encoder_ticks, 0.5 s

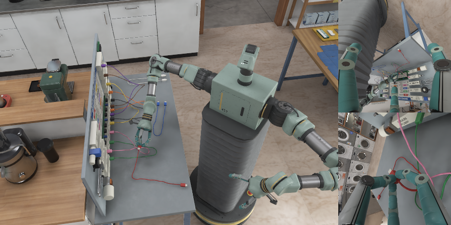R joints -50 76 8 117 -45 -9 -68, 400 -411 131, 81 31 -50, -47 -17 -87, 5, tips 0 -5 140, 13 3 144, -14 2 144. L joints 96 71 -97 122 -88 76 52, 383 230 286, -2 -53 -85, 88 39 -27, 142, tips 0 82 147, 71 -41 147, -71 -41 147. Torso joints 482. Base. Camera 1040 354 1491, -52 -43 -74, -61 79 -4
1481,2916,2135,3381,1541,1950,1275,5,0,-5,140,13,3,144,-14,2,144,3142,2855,939,3436,1052,2911,2637,142,0,82,147,71,-41,147,-71,-41,147,482,0,0,2048

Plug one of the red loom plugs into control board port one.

1707,2974,1892,3420,1933,1584,1267,15,0,-2,139,-22,-6,116,22,-6,116,3142,2856,939,3437,1051,2910,2638,142,0,82,147,71,-41,147,-71,-41,147,482,0,0,2048
